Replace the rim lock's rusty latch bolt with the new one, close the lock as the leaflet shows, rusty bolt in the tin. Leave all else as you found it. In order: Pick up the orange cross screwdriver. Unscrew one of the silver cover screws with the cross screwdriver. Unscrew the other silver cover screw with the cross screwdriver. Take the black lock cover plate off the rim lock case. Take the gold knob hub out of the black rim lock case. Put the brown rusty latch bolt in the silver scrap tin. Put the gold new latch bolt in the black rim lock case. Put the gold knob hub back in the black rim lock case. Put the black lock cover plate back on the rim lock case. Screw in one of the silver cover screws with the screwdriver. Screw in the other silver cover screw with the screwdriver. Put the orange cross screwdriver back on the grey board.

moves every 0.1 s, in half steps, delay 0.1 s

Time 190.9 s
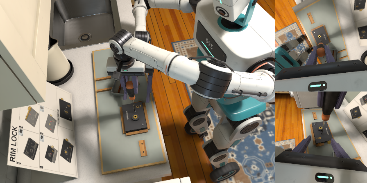C555 R476739403486571431402500519090e488699524 L474708394500600500404500530028e532636347

L499506498500606500500
L500506500500606500500
L499506498500606500500
L499506498500606500500
L497506499502606499500
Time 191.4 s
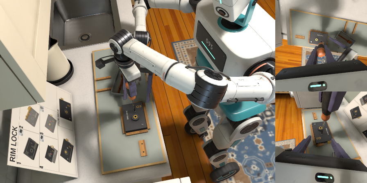C555 R476739403486571431402500519090e488699524 L474708394500600500473500596028e530641344

L497506499502606499500
L498506501502606499500
L498506501500608500500e494516494
L498506501502608499500
L498506501502606499500
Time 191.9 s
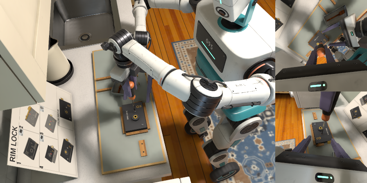C555 R476739403486571431402500519090e488699524 L474708394500600499567501574028e528646343

L500506500502606499500
L500506500502606499500
L498506501502606499500
L498506501501606497500
L499506503501606497500e497516495
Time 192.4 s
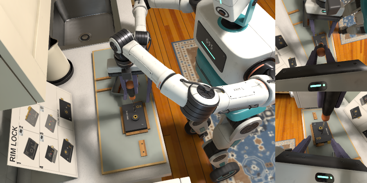C555 R476739403486571431402500519090e488699524 L474708394500600499599500483028e526651342

L501506502502608499500
L501506502502608499500
L500506500501606497500
L500504500501598497500
L500496500501562497500
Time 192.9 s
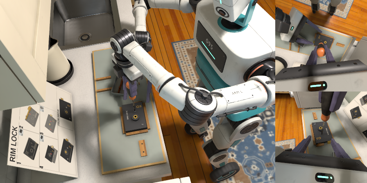C555 R476739403486571431402500519090e488699524 L474708394499600499540500408028e525655340

L501488502501516497500
L501488502502460499500
L500494500501416502500e505482502
L501500497500400500500
L500500500500396500500
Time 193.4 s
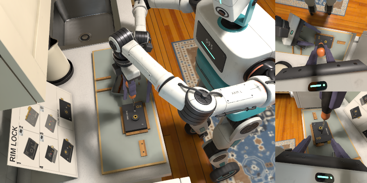C555 R476739403486571431402500519090e488699524 L474706394500600500561500421028e526652341

L500500500500396500500
L500498500501396502500
L500498500501396502500
L500500500500396500500e507480505
L500500500500396500500
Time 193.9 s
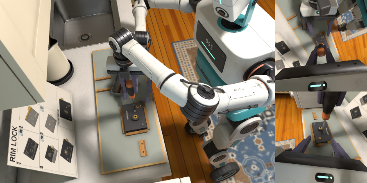C555 R476739403486571431402500519090e488699524 L474706394500600500600500509028e527648342

L500498500501396502500
L502500499500396500500
L500500500500396500500
L499500503500396500500
L500498500498396501500e509476508
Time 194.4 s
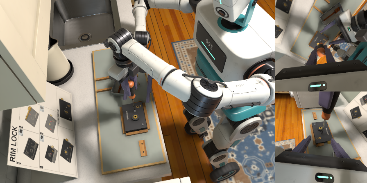C555 R476739403486571431402500519090e488699524 L474706394501600500546500589028e529644343

L500500500498396501500
L500500500501396502500
L500500500501396502500
L499498498500396500500
L500498500500398500500
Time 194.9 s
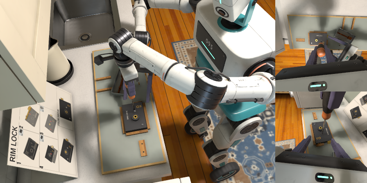C555 R476739403486571431402500519090e488699524 L474706394500600500449500586028e531638345

L500498500500396500500e512474514
L502500499500396500500
L500500500500396500500
L500500500500396500500
L500500500500404500500
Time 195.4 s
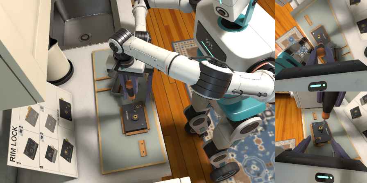C555 R476739403486571431402500519090e488699524 L474706394500600501400500504028e534632349

L500508500500442500500
L500516500500480500500
hold
L502506499
hold
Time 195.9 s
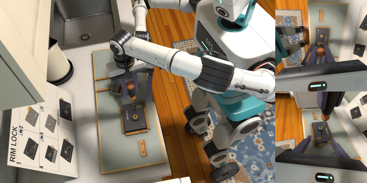C555 R476739403486571431402500519090e488699524 L474708394499600501405500468028e535631350

hold
L502506499499546498500
L502506499499590498500
L502506499499606498500
L499506498500608500500e489522485
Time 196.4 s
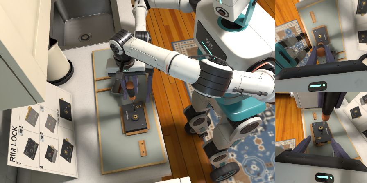C555 R476739403486571431402500519090e488699524 L474708394500600500402500520028e533635348

L499506498500608500500
L499506498500608500500
L499506498500606500500
L499506498500606500500
L497506499500608500500
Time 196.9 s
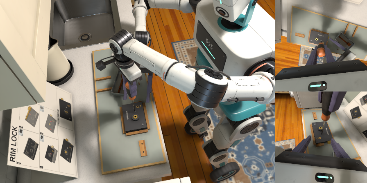C555 R476739403486571431402500519090e488699524 L474708394500600500465500594028e530640344

L497506499502608499500
L497506499502608499500e493518492
L500506500502608499500
L498506501500608500500
L498506501502608499500
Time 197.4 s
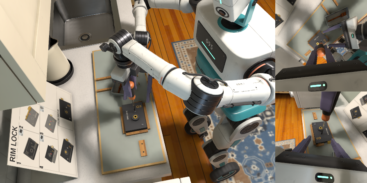C555 R476739403486571431402500519090e488699524 L474708394500600499562501579028e528645343

L498506501502606499500
L500504500502600499500
L500496500502562499500
L500488500502514499500
L501488502502460499500
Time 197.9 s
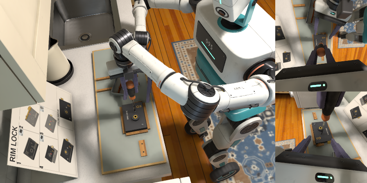C555 R476739403486571431402500519090e488699524 L474707394500600499597500525028e527648342

L500496500501416502500
L498500501501398502500e509478504
L500498500500396500500
L500498500500396500500
L500500500501396502500
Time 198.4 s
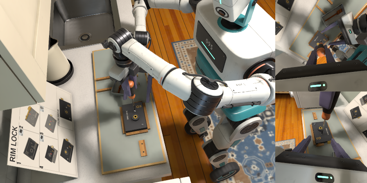C555 R476739403486571431402500519090e488699524 L474706394501600500539500592028e529644343

L500500500500394500500
L500498500500394500500
L500498500498396501500
L500500500498396501500e511474512
L500500500500394500500
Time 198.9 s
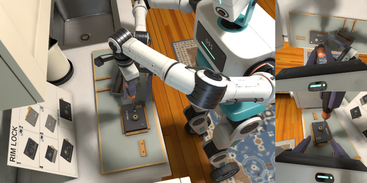C555 R476739403486571431402500519090e488699524 L474706394500600500443500582028e531638346

L500500500501394502500
L500500500501396502500
L500498500500396500500
L500498500500394500500e512474521
L500500500500402500500
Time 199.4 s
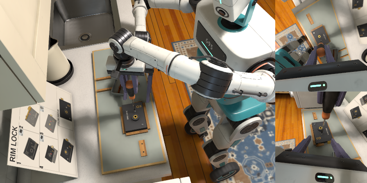C555 R476739403486571431402500519090e488699524 L474706394500600500400500494028e534632349

L500508500500440500500
L500516500
L500514500500498500500
L501506497
hold
hold
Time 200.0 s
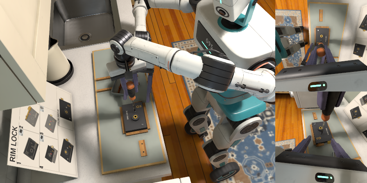C555 R476739403486571431402500519090e488699524 L474708394499600501405500468028e535631350

L502506499499546498500
L502506499499592498500
L501506497499606498500
L499506498499608498500
L499506498500608500500
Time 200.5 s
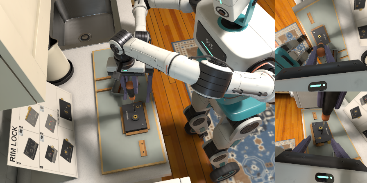C555 R476739403486571431402500519090e488699524 L474708394500600501405500531028e532636347

L499506498500608500500
L499506498500608500500
L499506498500608500500e492520491
L499506498500608500500
L500506500500608500500
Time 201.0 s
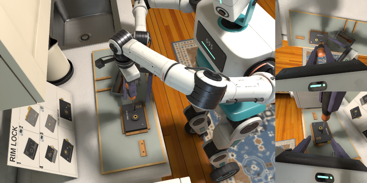C555 R476739403486571431402500519090e488699524 L474708394501600500476500597028e530641344

L497506499502610499500
L497506499502610499500
L498506501502608499500
L498506501502608499500e495516491
L498506501502608499500
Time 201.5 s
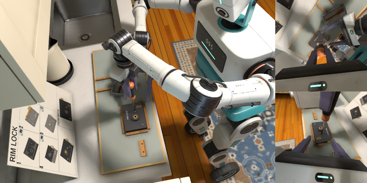C555 R476739403486571431402500519090e488699524 L474708394501600499571500571028e528647343

L500506500502608499500
L500506500502608499500
L499506503502608499500
L499506503502610499500
L499506503501610497500
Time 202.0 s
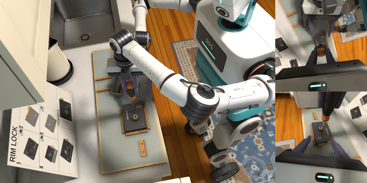C555 R476739403486571431402500519090e488699524 L474708394500600499597500477028e526651341

L501506502501610497500
L501506502501604497500
L501506502502566499500
L501506502502526499500
hold
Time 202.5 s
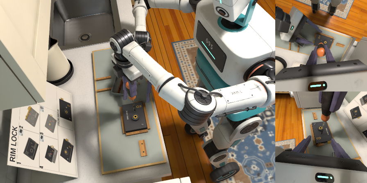C555 R476739403486571431402500519090e488699524 L474708394499600499554500416028e525654341

L501506502
hold
L501506502502502499500
L501504502502498499500e502496499
L501492502
L501478502502502499500
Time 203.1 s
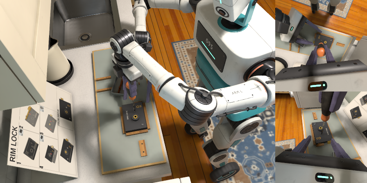C555 R476739403486571431402500519090e488699524 L474708394499600499555500417028e526653341

L499468503507514505500
L497470504512524514500
L494476501514528517500
R498500501498498501489 L492478502514530517500
R493494516489494504500 L491480500513530518500
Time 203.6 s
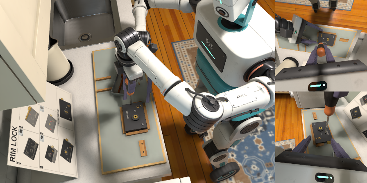C555 R476739403487571430402500519090e489699525 L473700395488599511535514408028e529653333

R484484529480490509470 L488484500511528519500
R480474534474486515500 L487490498510524517500
R479466532469482518500 L488494495506520515500
R478464531467482519500 L487496493505518513500
R474448515463484521500 L485498494506518515500
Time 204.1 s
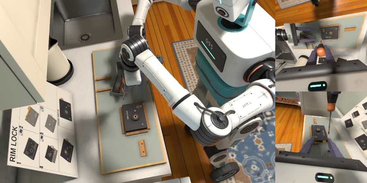C555 R470732412489549413401490506060e501695541 L469698394476594523510526404028e533657325

R474430494461486524500e526528513 L482498492508522518500
R476416482458486528500e518558495 L478498489509524520500
R476406474453484531500e511584475 L480500488509526520500
R477410467456486527500e502594455 L484498493505520518500
R483430457463488521500e490582441 L491498496
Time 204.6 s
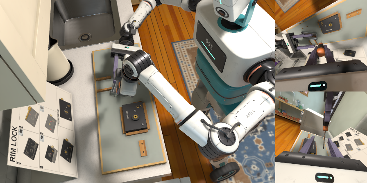C555 R463709407495509401406467502060e505711538 L464697391466587535485532407028e538664318

R491454448476492514500e477556439 L497500499501502502500
R495478438e470528446
R499494441
R500498456
R501500477500500500460
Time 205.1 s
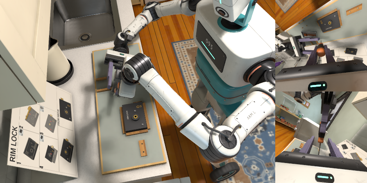C555 R462703392498498400408461502060e498718524 L464697391465587536484532407028e538664317

R501502490501500502460
R501500497501500502460
hold
R501500502500500500460
R501502502500500500465
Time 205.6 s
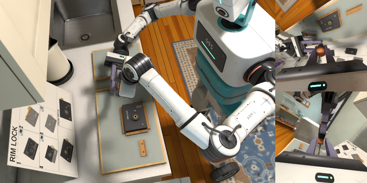C555 R462703391498498400408461502028e498718524 L464697391465587536483532407028e538664317

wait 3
R500500500
hold
hold
L502500499500500500532
hold
hold
R498500501
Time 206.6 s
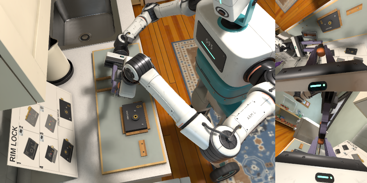C555 R462703391498498400408461502027e498718524 L464697391465586536483532407028e538664317

hold
hold
hold
hold
L503490498
L510472490
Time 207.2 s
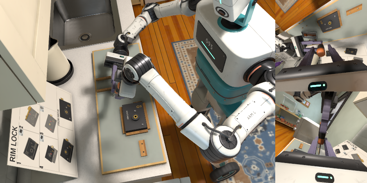C555 R462703391498498400408461502027e498718524 L464697391465587536483532407060e538664317

R499502507504504495500 L519448478
R496510521511510487500 L531426469
R494520538518514476500 L539426464
R493530552525520467500 L547442462
R490534560530524464500 L553462463
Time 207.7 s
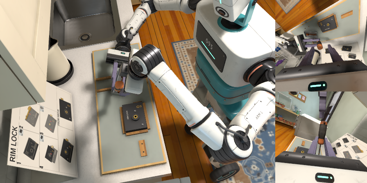C555 R460708399488513402403476509027e497703534 L473680382465586536483532407060e545658313

R489532566531524462500 L559480462e548494466
R489532566530526460500 L563492462
R490536568530530460500 L569494459
R490536572529536463500 L571496455
R489536575528540464500 L573496454
